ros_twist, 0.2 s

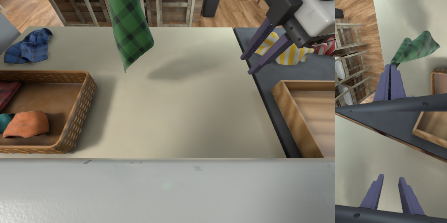R 426 -219 906, 21 0 -98, -95 -25 -20, 36. L 483 109 1148, 57 0 -82, -82 0 -57, 2. Base. Head 0 60. Camera 137 0 1145, 50 0 -87, 0 -100 0

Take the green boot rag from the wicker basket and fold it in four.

right_twist: {linear: {x: 0.000, y: 0.000, z: 0.000}, angular: {x: 0.00, y: 0.00, z: 0.00}}
right_gripper: {position: 0.036}
left_twist: {linear: {x: 0.000, y: 0.000, z: 0.000}, angular: {x: 0.00, y: 0.00, z: 0.00}}
left_gripper: {position: 0.000}
cmd_vel: {linear: {x: 0.000, y: 0.000}, angular: {z: 0.00}}
head: {pan: 0.00, tilt: 0.00}
